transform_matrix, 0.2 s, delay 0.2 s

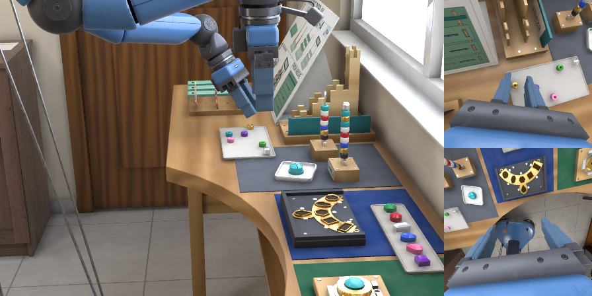R 566 -2 228, 1 1 -100, 28 -96 0, 94. L 442 455 57, 55 -5 -84, -9 -100 0, 30. Base. Camera 804 -1115 553, -25 90 -35, 97 26 -3
right matrix: 0.960 0.279 0.015 0.566 0.279 -0.960 0.009 -0.002 0.017 -0.005 -1.000 0.228; gripper: 0.094
left matrix: 0.833 -0.090 0.546 0.442 -0.074 -0.996 -0.051 0.455 0.549 0.002 -0.836 0.057; gripper: 0.030
base: 0.000 0.000 0.000

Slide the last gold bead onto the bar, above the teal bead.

right matrix: 0.960 0.278 0.015 0.566 0.278 -0.960 0.009 -0.002 0.017 -0.004 -1.000 0.228
left matrix: 0.828 -0.090 0.553 0.441 -0.074 -0.996 -0.051 0.457 0.556 0.001 -0.831 0.040
